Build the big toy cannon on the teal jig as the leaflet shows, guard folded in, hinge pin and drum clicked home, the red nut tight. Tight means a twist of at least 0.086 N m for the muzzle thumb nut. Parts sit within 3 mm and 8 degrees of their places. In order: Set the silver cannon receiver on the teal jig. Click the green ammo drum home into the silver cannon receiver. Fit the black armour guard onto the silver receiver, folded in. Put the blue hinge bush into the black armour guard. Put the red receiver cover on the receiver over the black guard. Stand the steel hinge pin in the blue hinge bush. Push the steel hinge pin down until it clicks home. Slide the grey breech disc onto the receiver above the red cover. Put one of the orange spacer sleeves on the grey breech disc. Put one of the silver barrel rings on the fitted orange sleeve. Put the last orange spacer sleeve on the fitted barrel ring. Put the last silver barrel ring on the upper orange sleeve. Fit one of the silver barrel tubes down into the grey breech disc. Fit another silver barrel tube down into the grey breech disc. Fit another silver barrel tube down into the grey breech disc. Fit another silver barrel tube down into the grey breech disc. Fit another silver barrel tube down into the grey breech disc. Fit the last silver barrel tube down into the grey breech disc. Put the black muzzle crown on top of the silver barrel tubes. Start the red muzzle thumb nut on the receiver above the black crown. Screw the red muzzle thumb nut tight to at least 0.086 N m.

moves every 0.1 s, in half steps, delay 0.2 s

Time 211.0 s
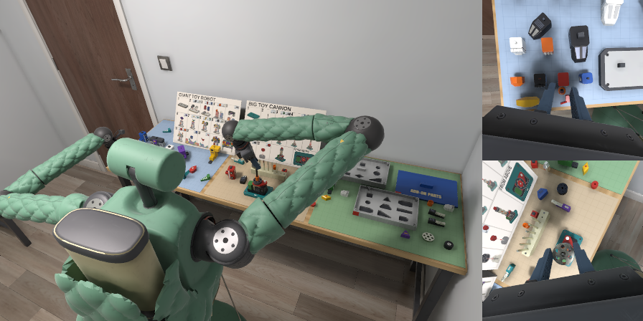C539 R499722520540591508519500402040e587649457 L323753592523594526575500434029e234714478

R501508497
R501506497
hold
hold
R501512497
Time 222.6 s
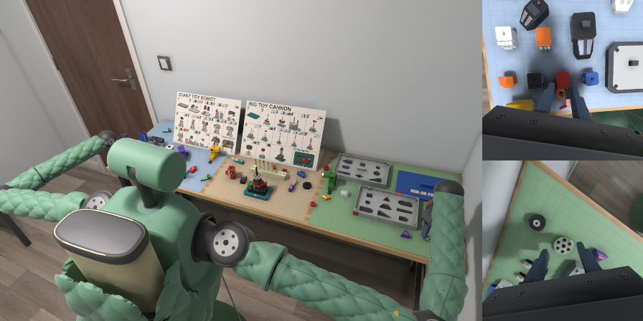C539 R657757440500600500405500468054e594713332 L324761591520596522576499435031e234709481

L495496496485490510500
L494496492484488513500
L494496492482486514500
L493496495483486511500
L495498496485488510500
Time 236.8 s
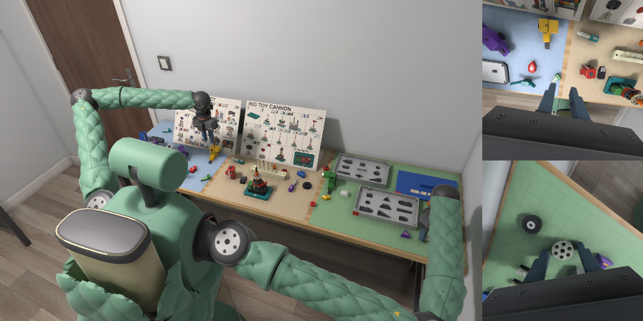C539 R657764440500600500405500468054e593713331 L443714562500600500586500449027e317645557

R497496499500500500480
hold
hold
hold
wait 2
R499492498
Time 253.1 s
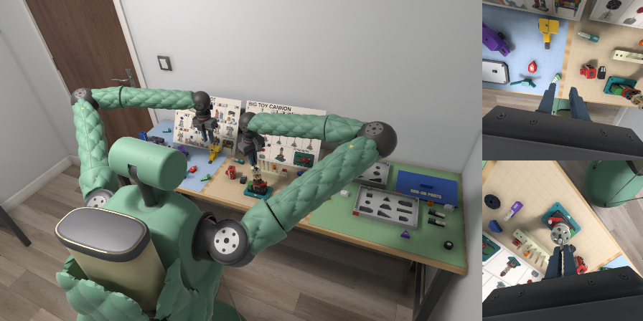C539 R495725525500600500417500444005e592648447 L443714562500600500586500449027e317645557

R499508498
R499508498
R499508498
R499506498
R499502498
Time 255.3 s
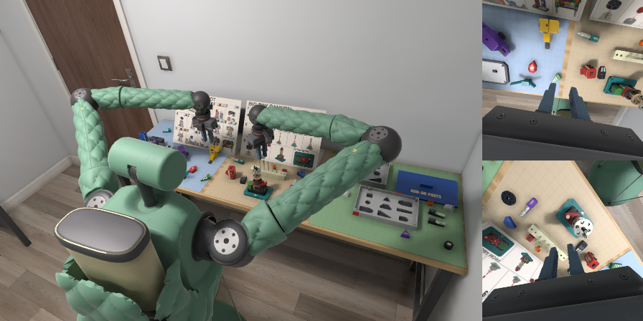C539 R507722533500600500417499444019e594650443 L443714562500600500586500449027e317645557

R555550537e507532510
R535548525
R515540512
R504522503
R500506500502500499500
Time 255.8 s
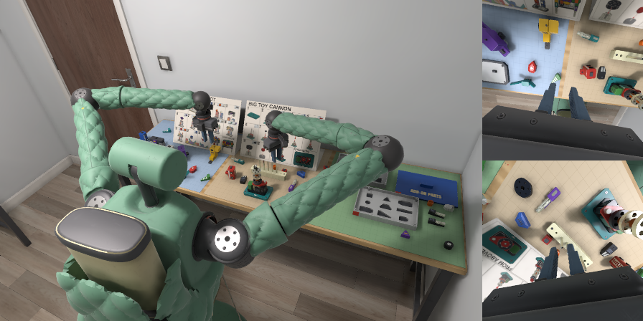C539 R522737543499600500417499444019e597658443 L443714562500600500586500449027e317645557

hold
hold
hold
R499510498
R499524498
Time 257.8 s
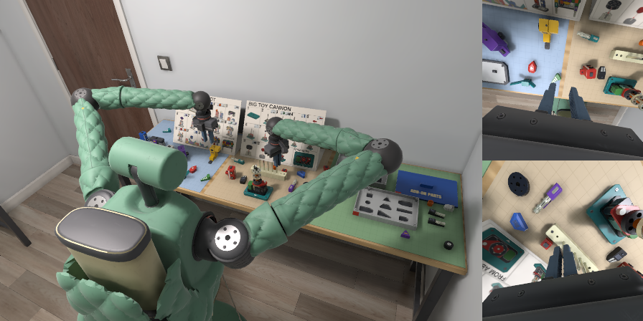C539 R523743543500600500417500444005e598663445 L443714562500600500586500449027e317645557

R477418472e495474491
R464418456e495468487
R457418443e495466482
R454422440e495466482
R454424440e493468486
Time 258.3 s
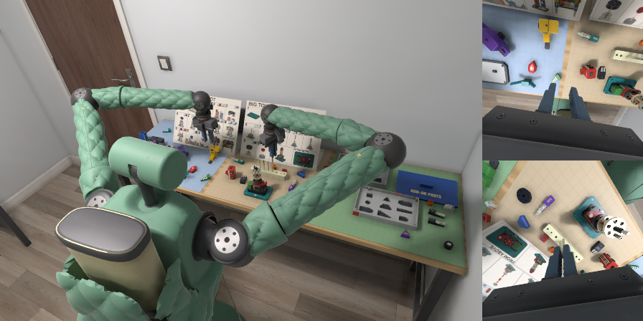C539 R517723536501600500417501444005e597654440 L443714562500600500586500449027e317645557

R455426442e492468488
R454428440e492470488
R454436440e491472491
R466482455e496490500
R479530472e501510511
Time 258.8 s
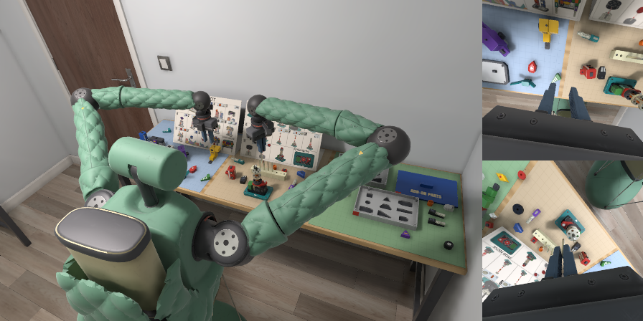C539 R504703521501600500417501444005e595644434 L443714562500600500586500449027e317645557

R490548489e504520516
R496540497
R499518498
hold
R498496496
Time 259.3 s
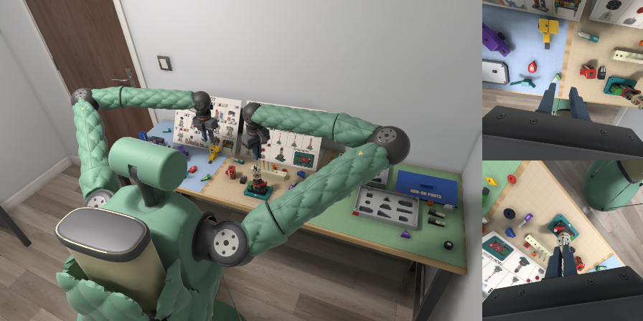C539 R500710516501600500417500444005e595644434 L443714562500600500586500449027e318645557

hold
hold
R500502500
R502506499503500501500
R501506497
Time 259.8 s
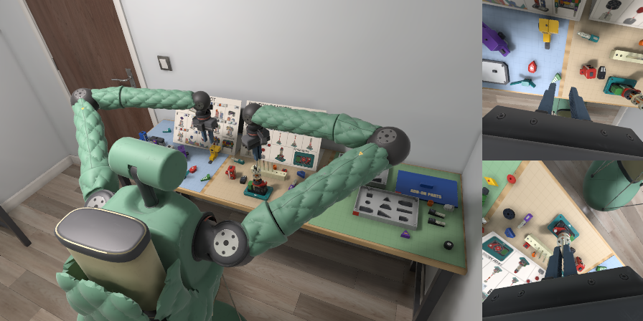C539 R500710516501600500417500444005e595644434 L443714562500600500586500449027e317645557

R499506498
R497508499
R497508499
R499508498
R499508498
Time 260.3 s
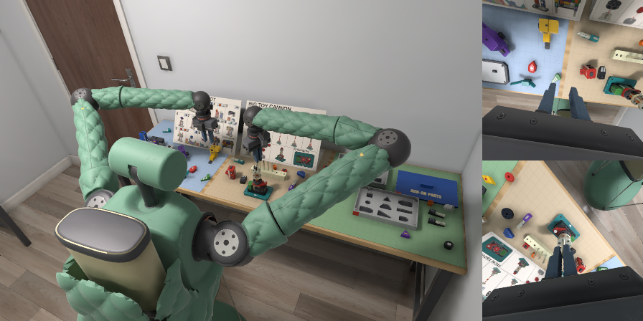C539 R500713516500600501417501444005e596646434 L443714562500600500586500449027e317645557

R499508498
R499508498
R499510498
R497508499
R497508499
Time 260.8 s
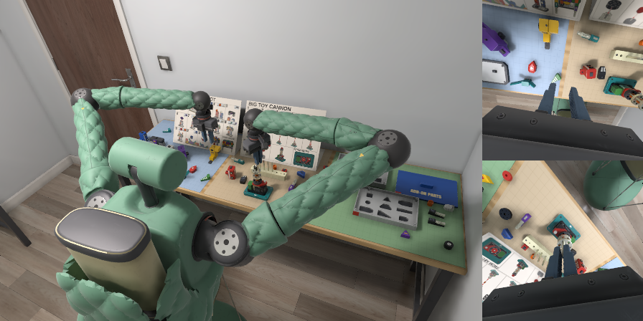C539 R501716516500600501417501444005e596647435 L443714562500600500586500449027e317645557

R499508498
R499508498
R499508498e497500508
R499508498e497502511
R496506497
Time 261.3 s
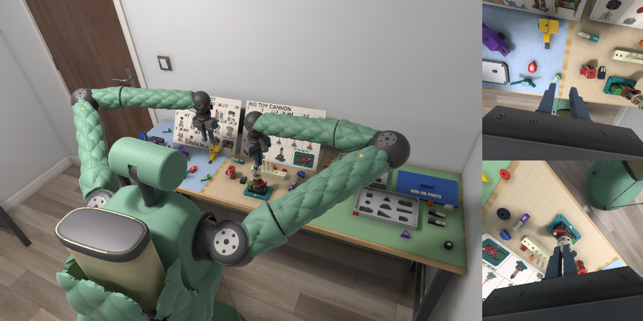C539 R501719516500600501417501444005e597649435 L443714562500600500586500449027e317645557

R497508499
R499508498
R499508498
R499508498
R499508498
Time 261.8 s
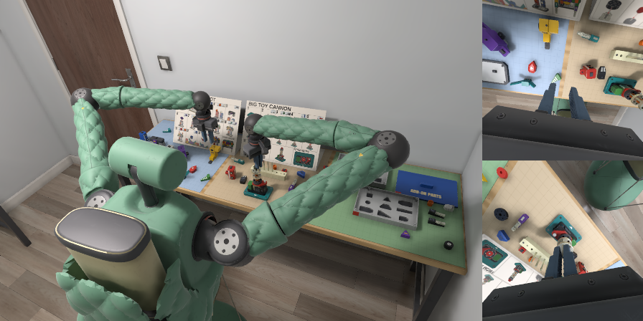C539 R501722516500600501417501444005e597649436 L443714562500600500586500449027e317645557

R499508498
R499508498
R497508499
R497508499
R499508498
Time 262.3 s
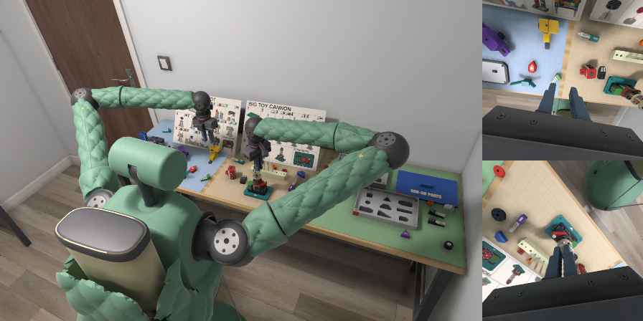C539 R501725516500600501417501444005e597651437 L443714562500600500586500449027e317645557

R499508498
R499508498
R499508498
R497506499
R497504499
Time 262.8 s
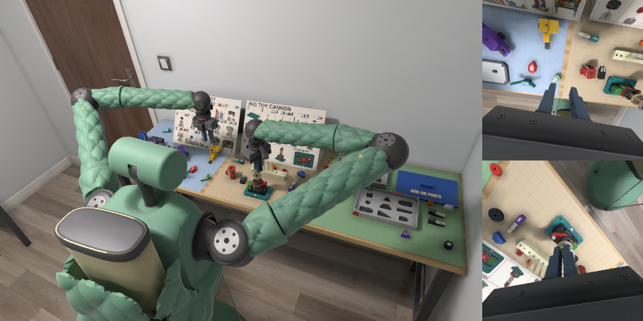C539 R501728516500600501417501444005e597652437 L443714562500600500586500449027e317645557

hold
hold
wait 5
R499498498500500500510
R499498498500500500509
hold
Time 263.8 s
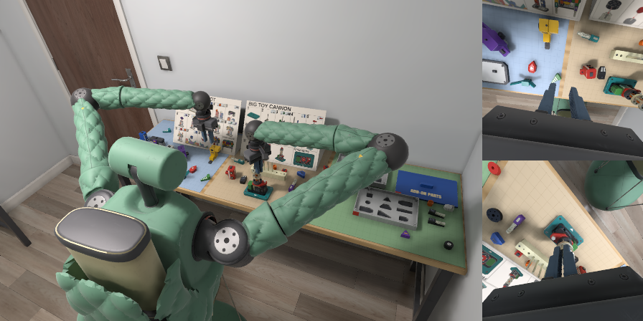C539 R500729516500600501417501444005e597653438 L443714562500600500586500449027e318645557

hold
hold
R499484498
R497466499
R497448504500498500500
R498440510500494500500
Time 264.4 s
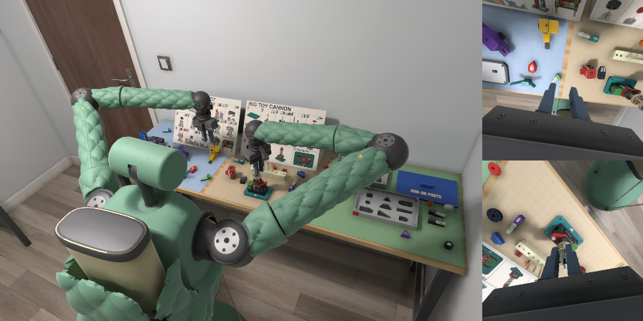C539 R501728516500600501417501444014e597652438 L443714562500600500586500449027e317645557

R500454536500486500500e485486523
R502478566499474498504e479494547
R502510582499466498500e478510563
R502536587500466500504e479526569
R503548586500466500500e480534571
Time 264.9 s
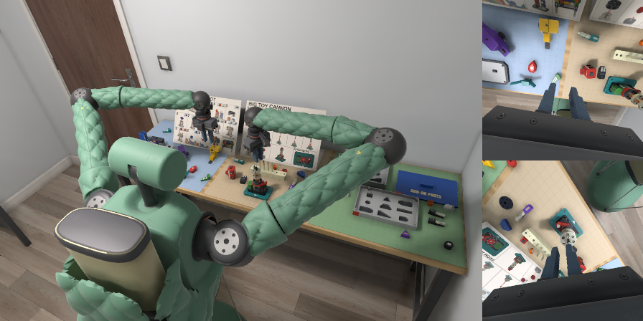C539 R501717524500600501424501435015e595648441 L443714562500600500586500449027e317645557

R504552583502466499500e479538569
R502552575502468499500e479538565
R501552564502472499500e480536557
R502548544502482499500e486532543
R501542520502492499500e492528529
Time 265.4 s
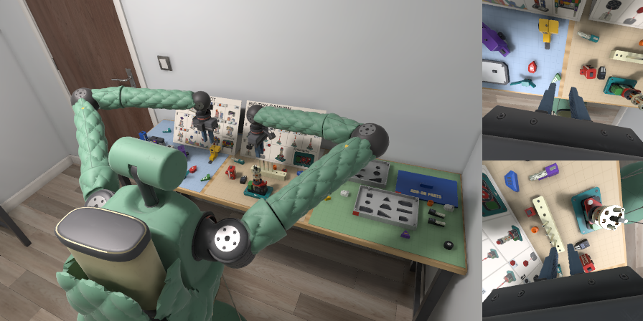C539 R503729547500600500448500415019e590656458 L443714562500600500586500449027e317645557

R502526508503496501500
hold
R501498497500500500500
hold
R499498498
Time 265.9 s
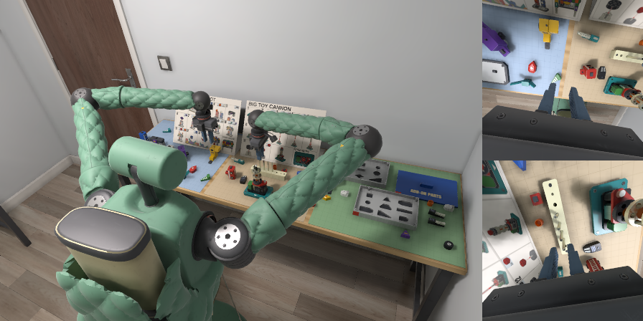C539 R503739554500600501456500410019e589660463 L443714562500600500586500449027e317644557

R499508498
R500520496
R500526496
R499524498
R499516498
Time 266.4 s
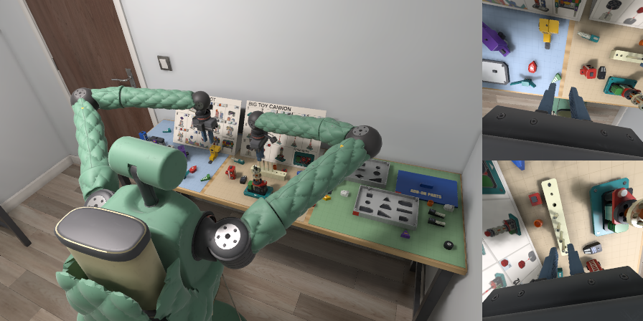C539 R503741553500600500456500410019e589662463 L443714562500600500586500449027e317645557

R499506498
hold
R499498498500500500480
hold
hold
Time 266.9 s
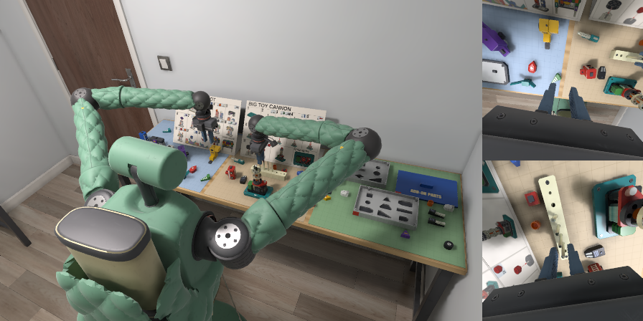C539 R503745553500600500456500410019e589664464 L443714562500600500586500449027e317644557

hold
hold
R499484498
R499466498e493486504
R500444496e494476496
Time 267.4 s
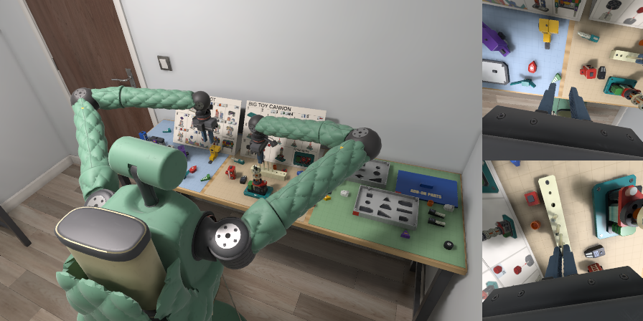C539 R503745553500600500456500410005e589664464 L443714562500600500586500449027e317645557

R499428489500496500500e497474490
R499418471500488500500e503476480
R500416451500478500500e510476468
R501416436500472500500e515478459
R501422432500470500500e517482458
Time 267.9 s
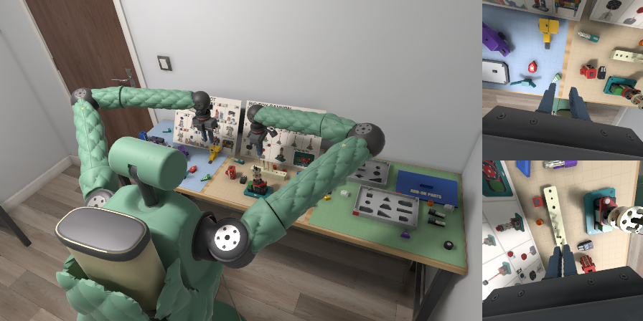C539 R503728549500600500462500408005e589657460 L443714562500600500586500449027e317645557

R499424428497468499500e517484458
R499422428497468499500e515486459
R499424428500468500500e514488457
R499430428500468500500e514490457
R500468442498474501500e512502471
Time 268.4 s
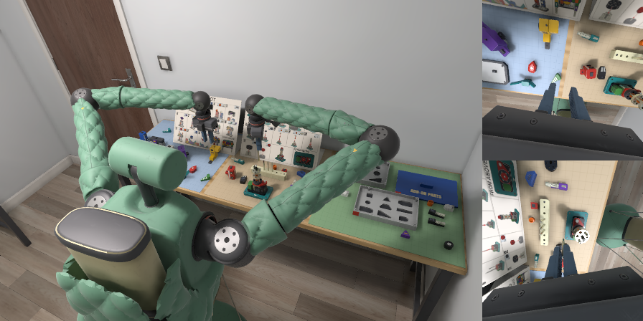C539 R503708531500600500490500401005e593650445 L443714562500600500586500449027e317645557

R500522464497484499500
R498546483
R498544496500498500500
R499526498
hold
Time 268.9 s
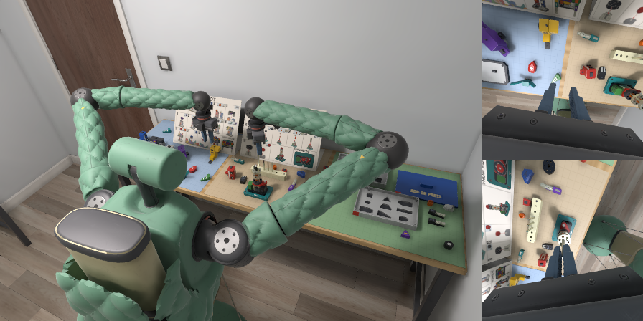C539 R503708521501600500506500400005e597651438 L443714562500600500586500449027e318645557

hold
hold
hold
hold
hold
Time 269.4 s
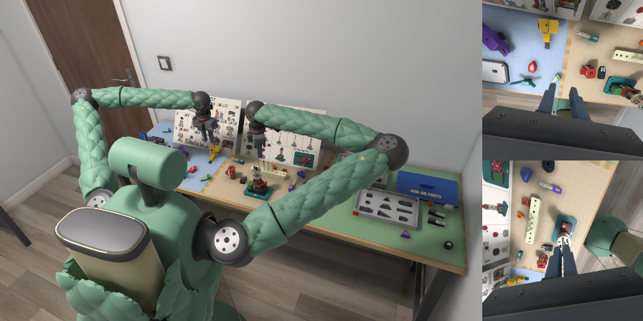C539 R503710520501600500507500400005e597653438 L443714562500600500586500449027e317645557

R497498499
hold
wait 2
R500500500
R500502500
R499504498
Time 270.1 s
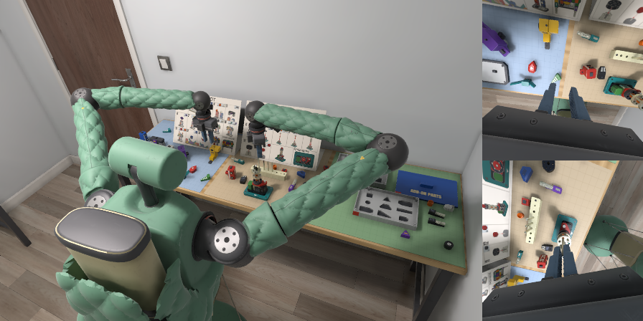C539 R503710521501600500507500400005e597653438 L443714562500600500586500449027e317645557

R499506498
R499508498
R499508498
R499508498
R499508498
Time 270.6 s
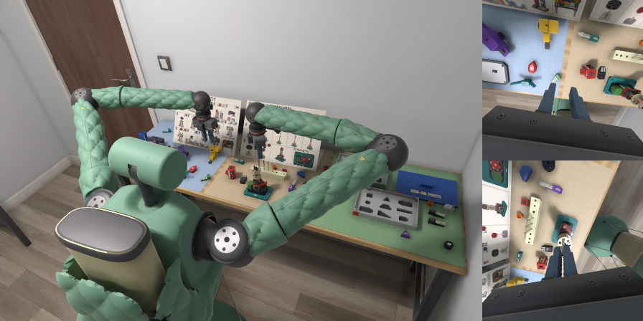C539 R503712521500600500506500400005e598654438 L443714562500600500586500449027e317645557

R497508499e498506510
R497508499e497502508
R499508498
R499508498
R499508498
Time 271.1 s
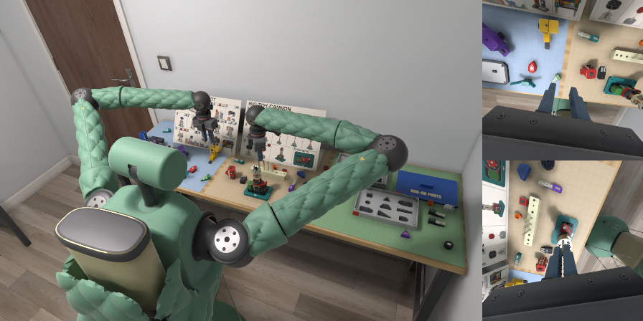C539 R503715521500600500506500400005e598655439 L443714562500600500586500449027e317645557

R499508498
R499508498
R499508498498500501500
R497508499
R497508499
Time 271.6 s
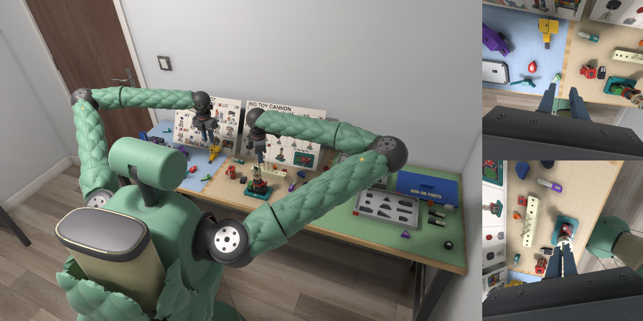C539 R503718521500600500507500400005e598656439 L443714562500600500586500449027e317645557

R499508498
R499508498
R499508498
R499508498
R499506498
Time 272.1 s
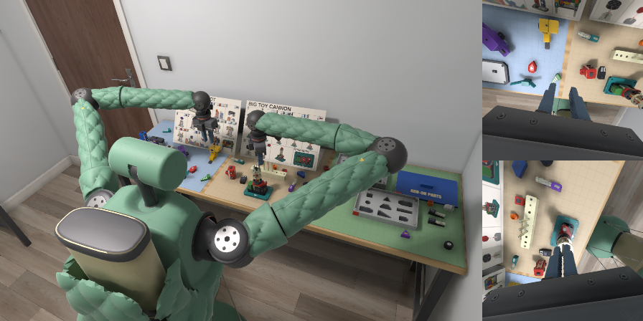C539 R503721521500600499507499400005e598658440 L443714562500600500586500449027e317645557

R499506498
R497508499
R497510499
R499508498
R499508498e500500504
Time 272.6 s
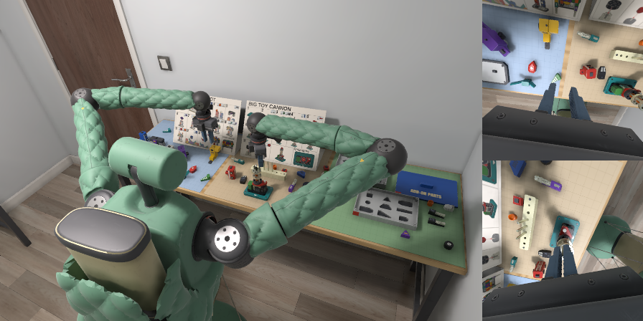C539 R503724521500600499507499400005e599659440 L443714562500600500586500449027e317645557

R499508498e497502508
R499506498
R499508498
R499508498
R499506498
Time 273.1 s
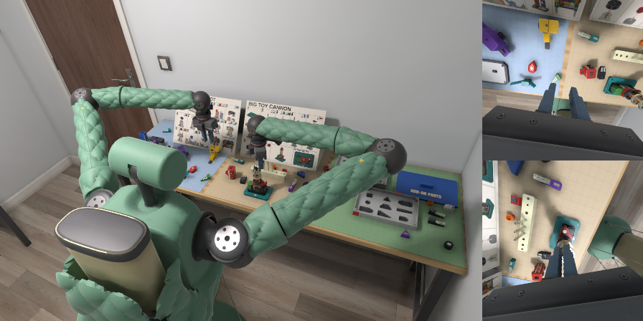C539 R503727521500600499507499400005e599660441 L443714562500600500586500449027e317645557

hold
hold
hold
hold
hold
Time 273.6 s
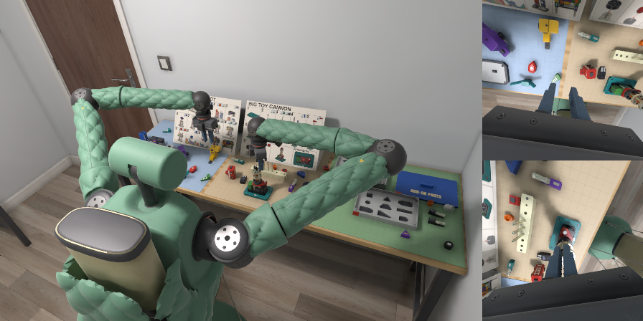C539 R503729521500600499507499400005e599661441 L443714562500600500586500449027e317645557

R498496496
hold
hold
R497496499500500500510
R497498499500500500509
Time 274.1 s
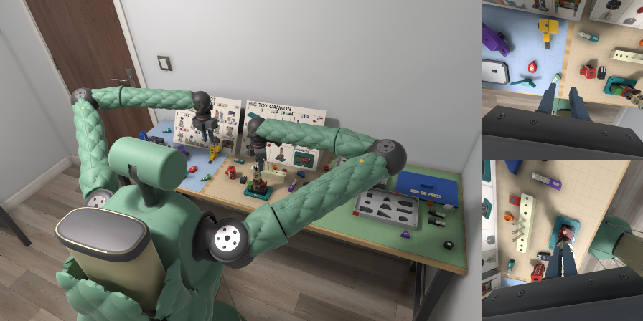C539 R503729521500600499507499400005e599661441 L443714562500600500586500449027e317645557

R499498498
hold
R499496498
R499484498
R497468499
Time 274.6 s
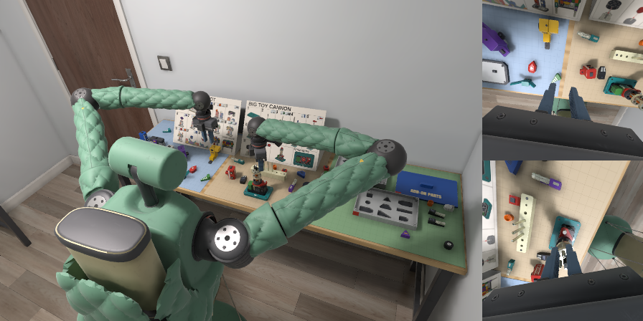C539 R503729521500600499507499400014e599661441 L443714562500600500586500449027e317645557

R498456510
R500452527502500499503e488480515
R500476554e482490536
R501516573500500500506e477508557
R503540586e475520566
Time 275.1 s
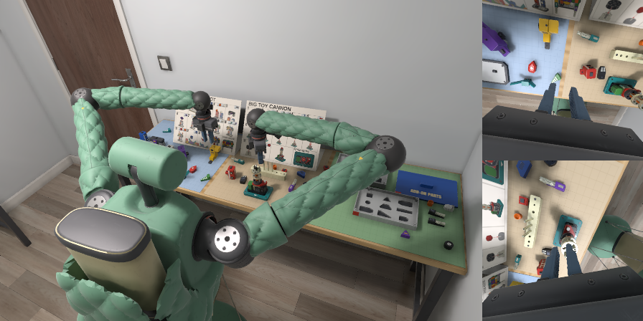C539 R503720525500600500507500400017e598657441 L443714562500600500586500449027e317645557

R503546586e475526566
R502548578e475526562
R501548563
R501542542
R500538522
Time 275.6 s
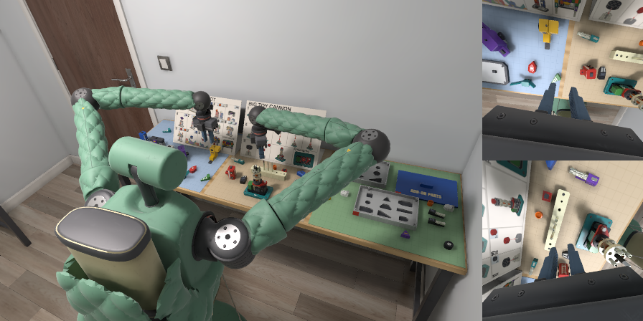C539 R505731547500600499506499400020e592660456 L443715562500600500586500449027e318645557

R501524506
hold
R499498498
hold
hold
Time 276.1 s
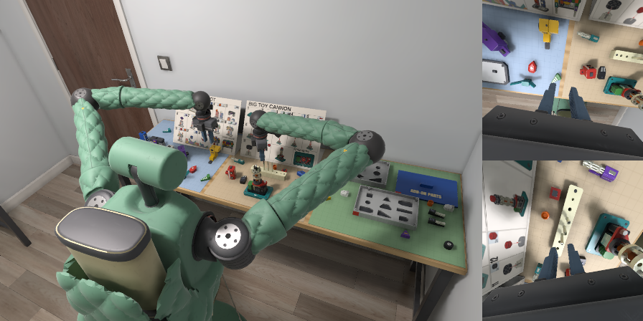C539 R505739552500600500507500400020e591665461 L443714562500600500586500449027e317645557

R499506498
R499520498502498499500
R499526498e496514513
R501526497e496516513
R501516497e497512511
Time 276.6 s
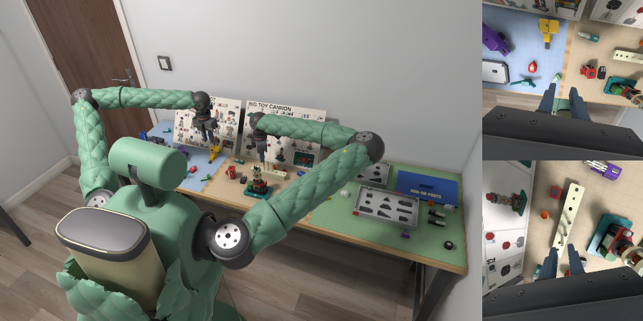C539 R505742552500600500507500400020e591666461 L443714562500600500586500449027e317645557

R499506498
hold
R499498498500500500480
R499498498
hold
hold
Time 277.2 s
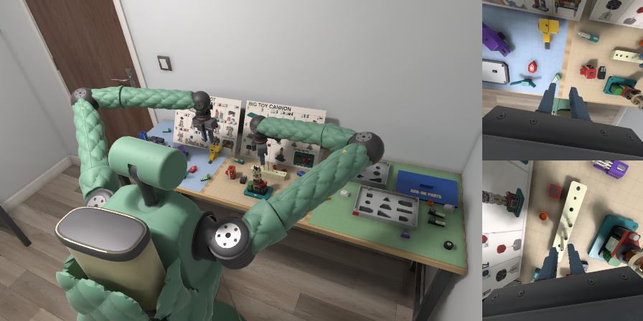C539 R505745552500600500507500400020e591667462 L443714562500600500586500449027e317645557

R499496498
R499484498
R499464498
R496442493
R495426487e496472493
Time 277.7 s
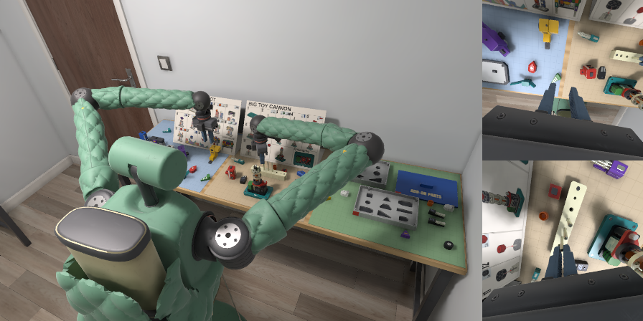C539 R505744552500600500507500400005e591667462 L443714562500600500586500449027e317645557

R489418470e497466486
R482414451e503466476
R478416435e504468473
R476420431e504468473
R473422430e502470474
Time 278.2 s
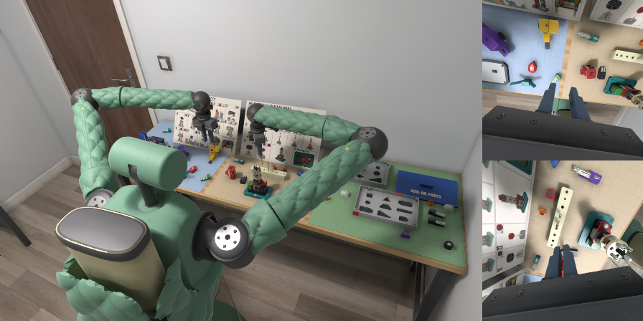C539 R502725546500600501507501400005e591658456 L443714562500600500586500449027e317645557

R473422430e501470475
R475424430e502470472
R475426430e500470473
R480470447e501490488
R489528470e505516504
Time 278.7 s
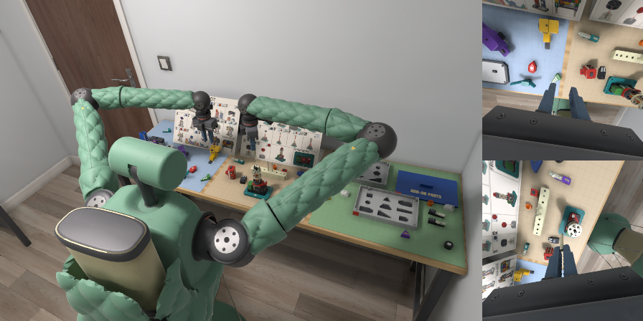C539 R495704527500600501507501400005e592648446 L443714562500600500586500449027e317645557

R496556488e505530515
R499548498e505528515
R499528498e501514511
Re499508507
hold
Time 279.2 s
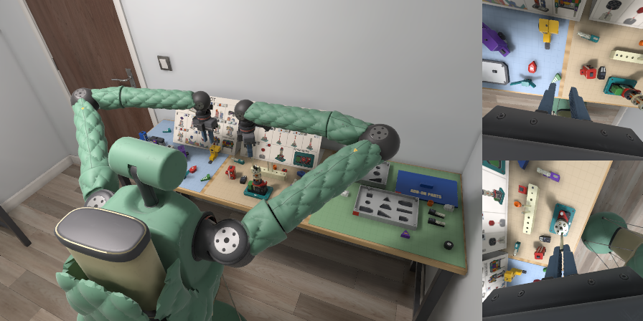C539 R492709520500600500507500400005e593649445 L443714562500600500586500449027e318645557

hold
R499498498
R499500498
R499504498500502500500
R499506498
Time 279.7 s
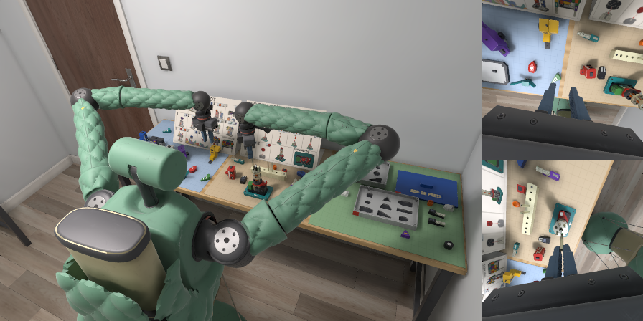C539 R492710520500600500507500400005e593649445 L443714562500600500586500449027e317645557

R499508498
R499508498
R499508498
R499508498
R499508498
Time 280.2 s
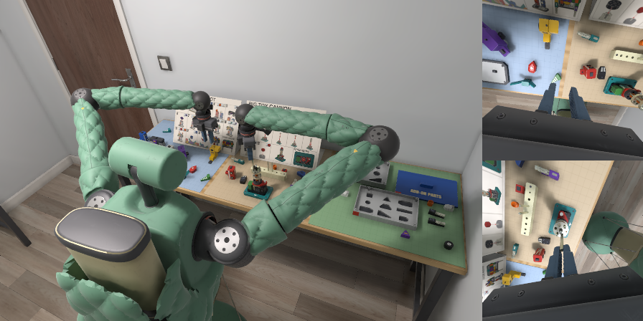C539 R492712520500600500507500400005e594651446 L443714562500600500586500449027e317645557

R499508498
R499508498
R498508496
R498508496
R499508498
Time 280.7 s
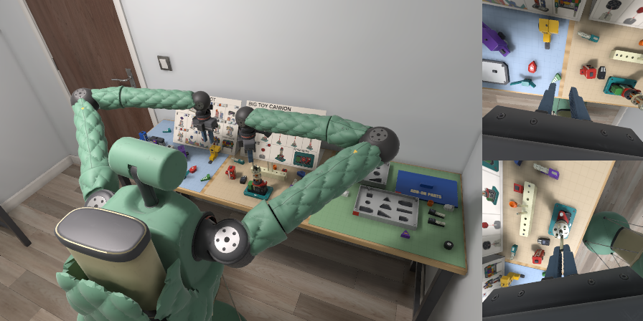C539 R492715520500600500506500400005e594652446 L443714562500600500586500449027e317645557

R499508498
R499508498
R499508498
R499508498e501506506
R499508498e501506506
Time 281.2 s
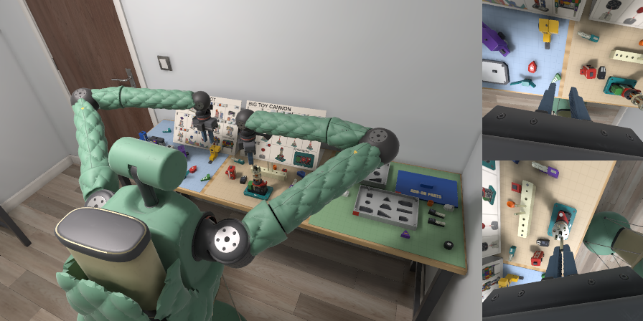C539 R492718520500600500506500400005e594653447 L443714562500600500586500449027e317645557

R499508498e499506507
R499508498
R499508498
R499508498
R499508498
